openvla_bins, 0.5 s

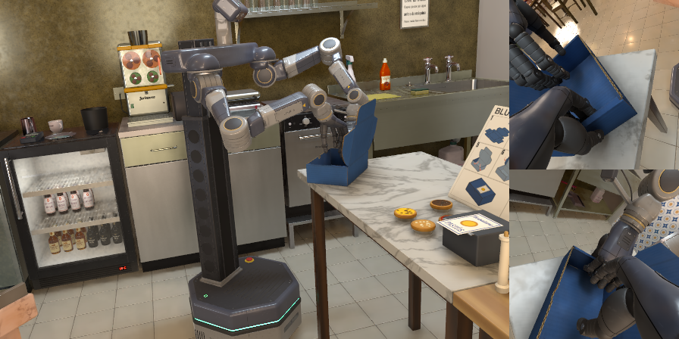R 282 -83 1674, 10 95 28, 65 -28 71, 57, tips 15 11 124, 21 83 126, 4 82 125, -13 83 121, -27 85 109. L 359 -49 1778, 12 94 31, 52 -33 79, 4, tips 15 -40 124, 21 -59 124, 5 -59 122, -13 -58 120, -28 -63 109. Base. Camera 1335, -8 -96 -28

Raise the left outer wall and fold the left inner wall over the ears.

110 117 150 150 222 112 141 128 129 127 128 126 128 128 128 129 128 127 128 128 127 128 128 129 127 125 126 130 0 127 139 134 128 123 130 128 123 131 128 126 129 128 128 128 128 128 128
